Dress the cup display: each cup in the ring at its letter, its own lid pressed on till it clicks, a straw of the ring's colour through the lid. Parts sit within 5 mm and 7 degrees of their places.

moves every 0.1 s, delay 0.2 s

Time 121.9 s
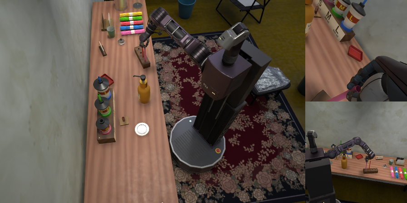C558 R488785544500600500413500450004t512529604i520543605m505549605r492534552l482534546e514699509

R497465490
R491466476t500502499r500501501l500500501
R485469462500499500500r500500501
R482474454500498500500
R480478449500498500500t500502499r500500501l500500501
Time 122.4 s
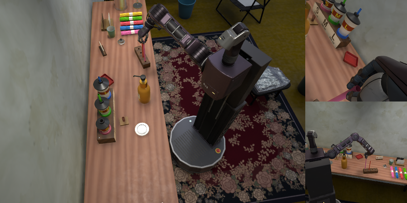C558 R486770538500600500413500450005t512529604i520543606m505550605r492535551l482534546e513689502

R480481449500498500500
R480482449500497500500i500499500r500500501
R480482448t500502500
R479482447500497500500l501500501e502481461
R479483448499497500500i500500499r500500501
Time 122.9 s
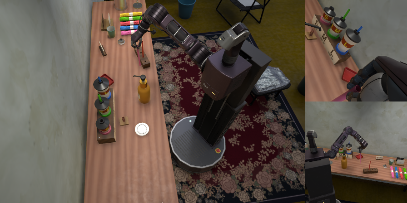C558 R476760514500600501415500447005t512529604i520543606m505549605r492534552l482534547e510675483

R480484448499497500500
R480484448500497500500
R480485448500497500500
R479484448499497500500
R480485448499497500500
